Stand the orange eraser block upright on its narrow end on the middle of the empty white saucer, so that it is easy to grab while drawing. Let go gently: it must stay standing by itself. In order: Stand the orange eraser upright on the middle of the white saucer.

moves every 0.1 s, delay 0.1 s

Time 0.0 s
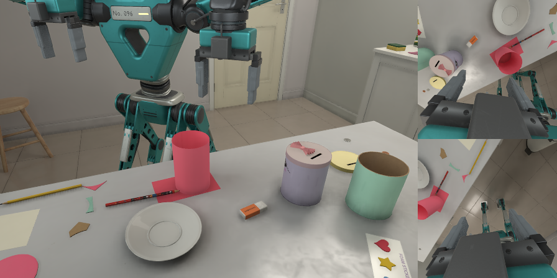C529 R410538416500600500408500539094e352494459 L506550380500600500408500539094e551493439

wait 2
L502500500
L505500500500499500500
L508500501500498500500
L511500501500497500500e505502506
L513500501500497500500e505501507
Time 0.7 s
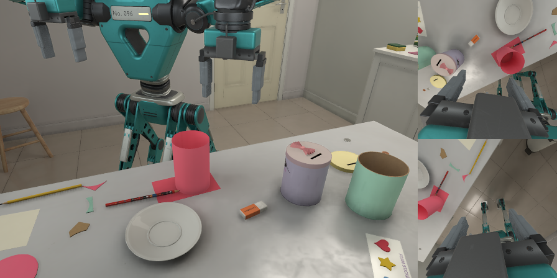C529 R411537416500600500408500539094e352494459 L510550380500600500407500536094e552495440

L515500501500497500500e506505507
L516501502500496501500e508508509
L517503503500496501500e508509509
L517504503501496501500e508510509
L517506503501496501500e507512507
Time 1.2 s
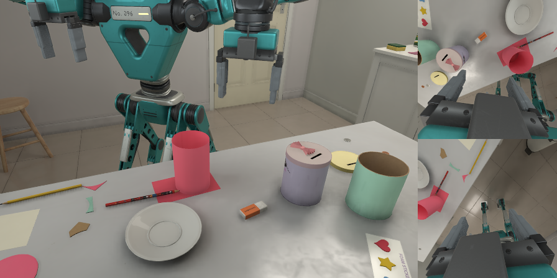C529 R410538416500600500408500539094e352494459 L519551381498600500404498529094e556499445

L516508504501497501500e507514507
L513509505502497501500e506515505
L510510504502498502500e505517503
L507511503502499502500e504520501
L504511503503500502500e502520498
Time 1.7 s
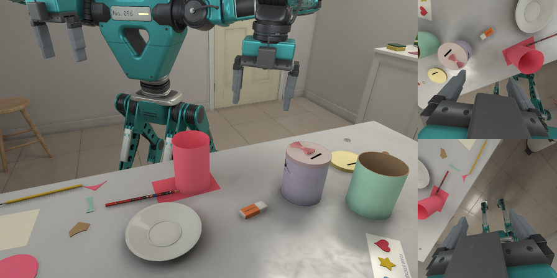C529 R410537416500600500408500539094e352494459 L525556383494600503403494525094e560509448

L501512502503501502500e501518497
L497512501503501501500e500518495
L494510499502502501500
L491509497502504501500
Re501500500 L489507496502505500500e494515488
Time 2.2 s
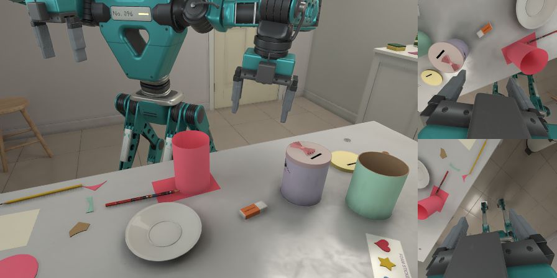C529 R410537416500600500408500539094e352494459 L523562383492599508405490528094e559518444

L488505496502505499500e493510487
L486503494501506499500e492508485
L486502493500506498500e492506485
L487499493500506497500e491504485
L488496494500505497500e491502486
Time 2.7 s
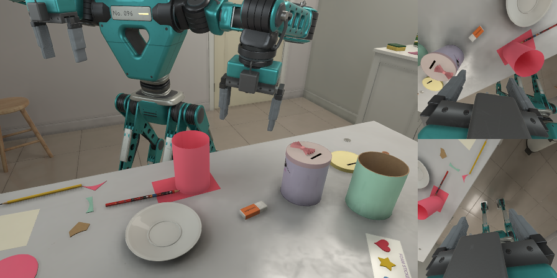C529 R410538416500600500408500539094e352494459 L516564380496599511408492538094e554523437

L489496494500505497500e492499488
L490495494499505497500e491497487
L491494493499505497500e492497489
L492494494499504496500e492496489
L494494495499503496500e494496492
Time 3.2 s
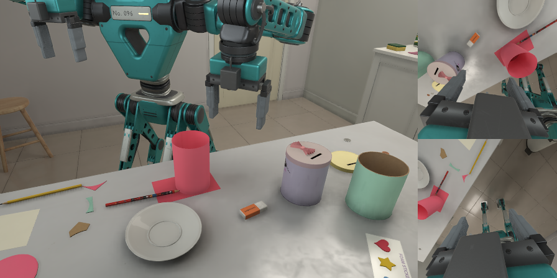C529 R410538416500600500408500539094e352494459 L511561377504599510412499547094e550521430

L495494496499503497500e495497494
L496495497499502498500e497497496
L497496498499501499500
L499497498499501499500
L500499499
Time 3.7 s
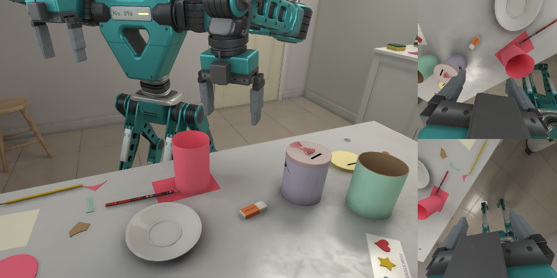C529 R410538416500600500408500539094e352494459 L509558375508599508413503550094e548520428

hold
hold
L500501500501500500460
L501504498502502499460
L502509495503504497460
L503514492504506496461
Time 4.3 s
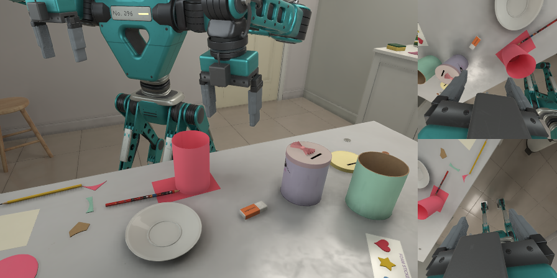C529 R410538416500600500408500539094e352494459 L509559374510599510414503552082e547520427

L505518489505508495500
L507523486507510494500
L508527484508512493500
L507529484508513492500
L507530485508513492500
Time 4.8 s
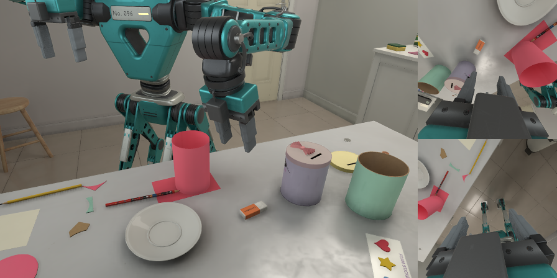C529 R410538416500600500408500539094e352494459 L513573366525595520428504569048e537525418

L508530485508513492500
L508530485508513491500
L506531487508513491500e472509486
L505530489508512493500e472508487
L504525492506509495500e478510492
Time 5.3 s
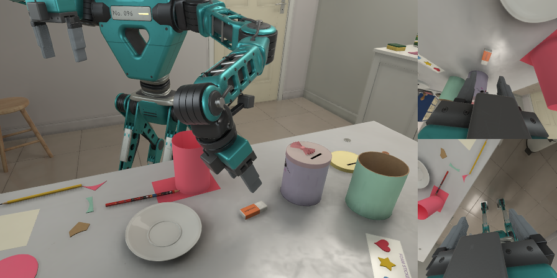C529 R410537416500600500408500539094e352494459 L516589360543586527445502584048e525529412

L502518496503506496500
L501510498501503498500
L500504499
hold
hold
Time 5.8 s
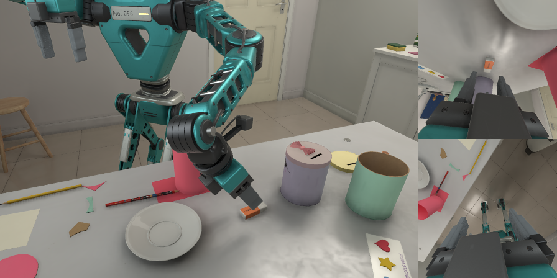C529 R410538416500600500408500539094e352494459 L517596358549583527452500588048e518533409

hold
L503505502
L506511504
L506517504
L504519502500500500493
L502517501
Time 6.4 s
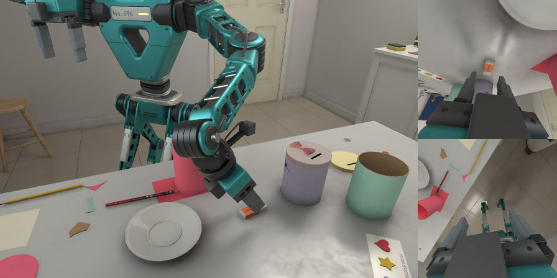C529 R410538416500600500408500539094e352494459 L519601359549583527452500588048e518536410

L501513501500500500487
L501508500
L500505500
hold
hold
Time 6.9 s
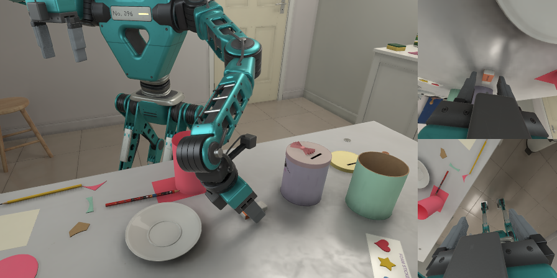C529 R410538416500600500408500539094e352494459 L520607359549583527452500588044e517538410

L500500500500500500461
hold
hold
hold
L500499500
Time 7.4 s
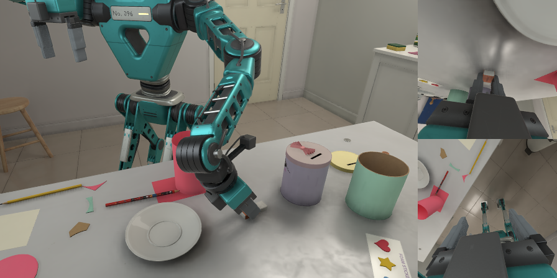C529 R410538416500600500408500539094e352494459 L520607359549583527452500588021e517538410

L500493500
L500485500499500501500
L499476499497500505500
L498470499495500509500
L498467499495500511500
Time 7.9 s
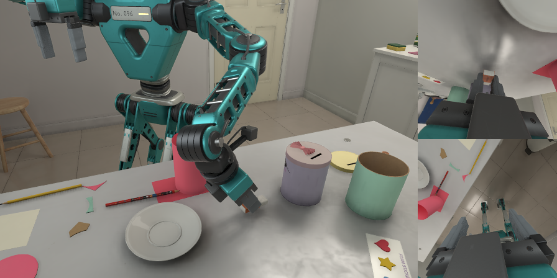C529 R410538416500600500408500539094e352494459 L520600359546585525452500588021e522535411

L498471499496500511500
L498483499497500507500
L499494500
hold
hold
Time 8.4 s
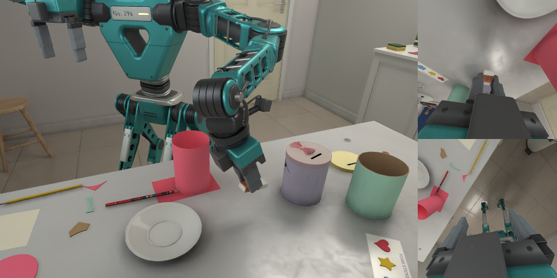C529 R410538416500600500408500539094e352494459 L519588359533592519452499588021e531529415

L497497499498500504500
L494493498496501508500
L489492496495501511500
L483492494493500514500e510493505
L480494493492500515500
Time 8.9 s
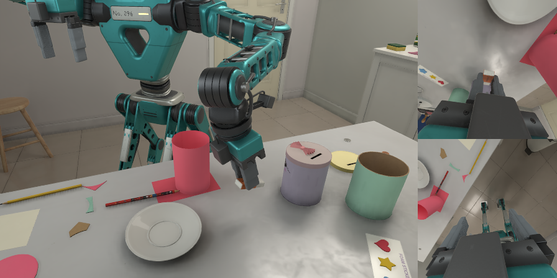C529 R411538416500600500408500539094e352494459 L516586358524596514453499588021e534528417

L479495493492500515500
L478496493493501515500
L477497493493501516500
L478498493492500516500
L478498493492500515500
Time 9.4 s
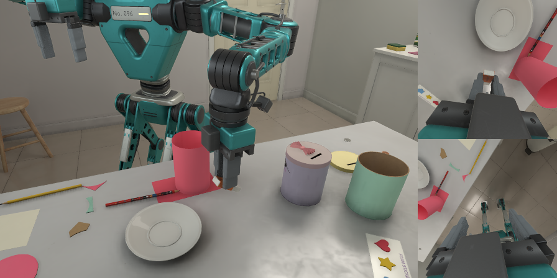C529 R410538416500600500408500539094e352494459 L504583354495600499454498589021e539527421

L478499493492501515500
L477500493492501515500
L478501493493501516500
L479501493493501516500
L479503493492500515500
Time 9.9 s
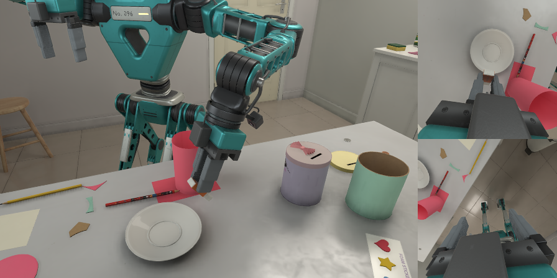C529 R410538416500600500408500539094e352494459 L490583349463591484456498590021e543530425

L479504494492500515500
L480505494492501515500
L482507494492501515500
L484509495493500516500
L486511496493500515500
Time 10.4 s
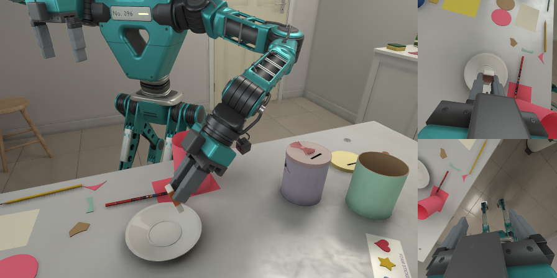C529 R410538416500600500408500539094e352494459 L479586346439574472457499590021e545535427

L490511497493501513500
L493510498494500511500
L497509499496500507500
L499508499498500504500
hold
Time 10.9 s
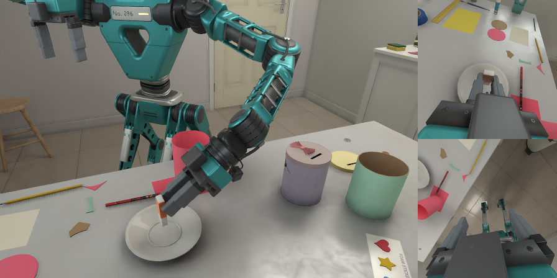C529 R410538416500600500408500539094e352494459 L475592344425557465457500590021e544542429

hold
hold
hold
L499506500
L499512500
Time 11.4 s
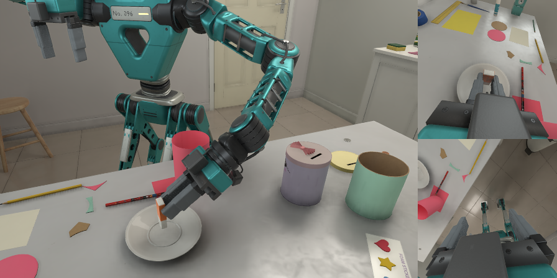C529 R410538416500600500408500539094e352494459 L475592344425556465457500590021e544542429

L500513500
L500510500
L500508500
L500505500
L500502500
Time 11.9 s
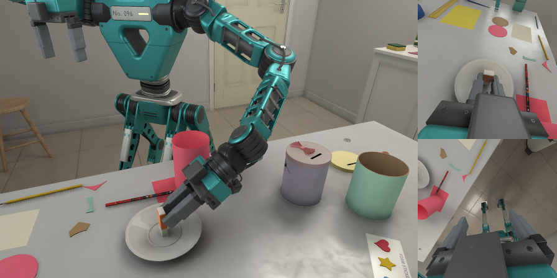C529 R410538416500600500408500539094e352494459 L475598344425556465457500590021e542545429

hold
hold
L500502500500500499527
hold
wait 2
L499500500
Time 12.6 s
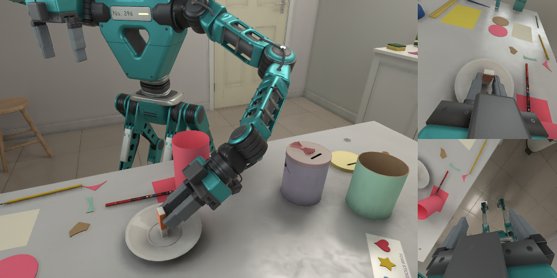C529 R410538415500600500408500539094e352494459 L475599344425556465457500590035e542545429

hold
hold
hold
L503497502500500500510
L508493504e508491504
